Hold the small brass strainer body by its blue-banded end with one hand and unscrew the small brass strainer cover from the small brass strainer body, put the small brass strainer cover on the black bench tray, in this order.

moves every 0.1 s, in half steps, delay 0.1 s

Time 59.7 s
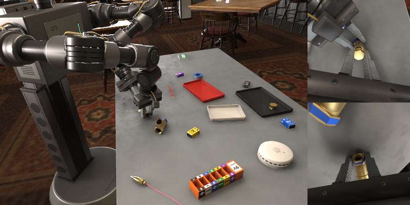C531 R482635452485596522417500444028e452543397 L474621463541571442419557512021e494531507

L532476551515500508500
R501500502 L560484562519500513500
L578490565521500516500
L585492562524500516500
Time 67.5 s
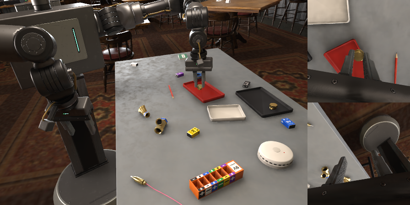C531 R439600384501596527400500505055e377518364 L544616475505600499405505531021e539531534

R504500502 L501498507500498500500
hold
R501500502 L500500503
hold
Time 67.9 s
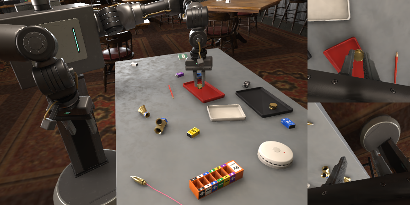C531 R440600384502596526400501504055e378518365 L544616477505600499405505530021e539532536

hold
hold
L524500501
L552500500
L587502501
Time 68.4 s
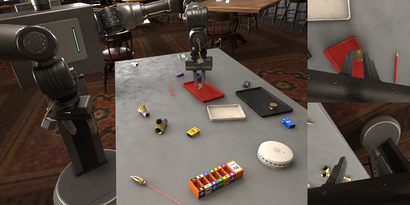C531 R440600385502596526400501504055e378518365 L545616477505600499405505530021e539532536

L605504501500500500500
L621502501500500500500
L623502501
L623502501e509488435
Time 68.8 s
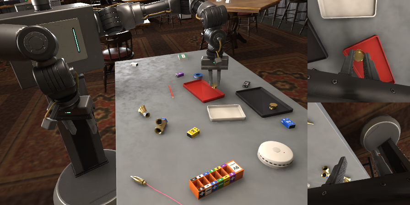C531 R440600385502596526400501504055e378518365 L567616477504600499405504530021e540532530

L623502501502500499500e507488418
L623502501
L619506502500500500500
L599518500
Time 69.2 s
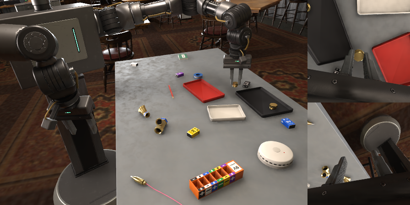C531 R440600385502597526400501504055e378518365 L588617478503600499405503530021e541531517

L575532500
L543542498e488570414
L517542499e493556454
L504528499e497530484
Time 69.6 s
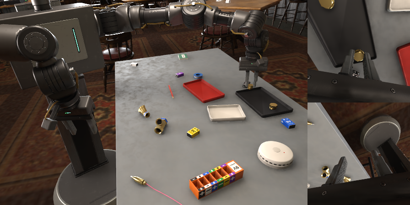C531 R440601384502596526400501504055e378518365 L603622478503600499405503530021e540541494

hold
hold
hold
hold
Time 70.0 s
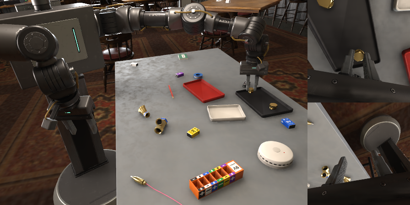C531 R440600385502596526400501504055e378518365 L604626477503600499405503530021e540545492

hold
L497512503
L497524503
L497528503
L499518498
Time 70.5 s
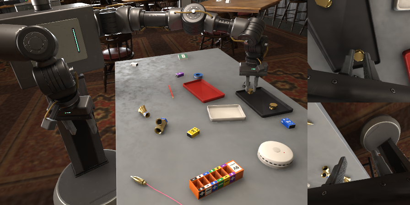C531 R440600385502596526400501504055e378518365 L603628478503600499405503530021e540546493

L499512498
L499506498
L500506500
L500506500
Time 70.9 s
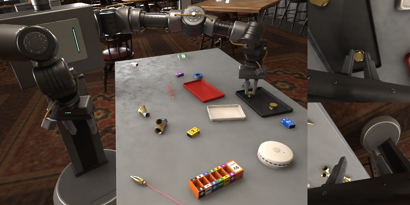C531 R440600385502596526400501504055e378518365 L603631478503600499405503530021e540548493

hold
hold
L500502500500500500519
hold
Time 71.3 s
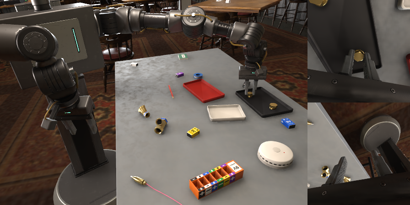C531 R440600385502596526400501504055e378518365 L603632478503600499405504530021e540549493

hold
hold
L498496501
L498480501
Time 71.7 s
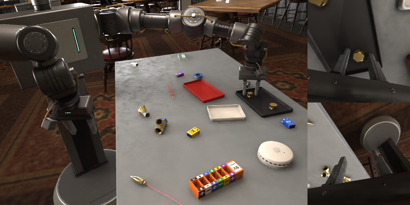C531 R440600385502596526400501504055e378518365 L603632478503600499405503530040e540549493

L497458500
L487432500
L477414501
L469410503
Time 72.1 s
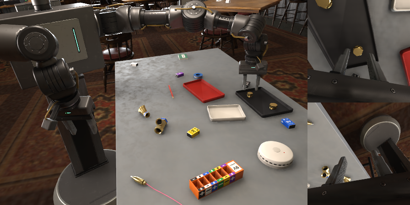C531 R440601384502596526400501504055e378518365 L602623478504600499405504530040e540543495

L467418504
L471438503
L481458503
L490478501
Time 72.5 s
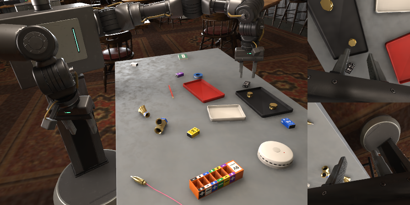C531 R440600385502596526400501504055e378518365 L596609478504600499405504530040e541531507

hold
hold
hold
hold
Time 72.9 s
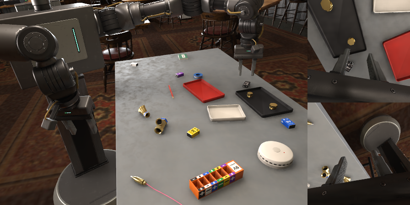C531 R440600385502596526400501504055e378518365 L596607478503600499405504530040e541529509

hold
hold
hold
hold
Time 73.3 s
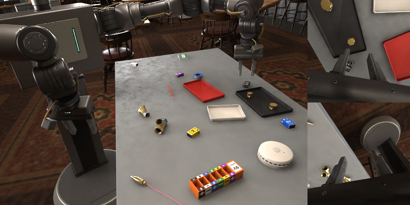C531 R440600385502596526400501504055e378518365 L596607478503600499405503530040e541529508

hold
hold
hold
hold
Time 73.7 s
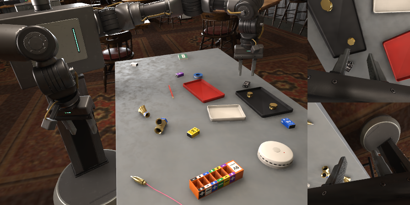C531 R440600385502596526400501504055e378518365 L596607478503600499405503530040e541529508

done
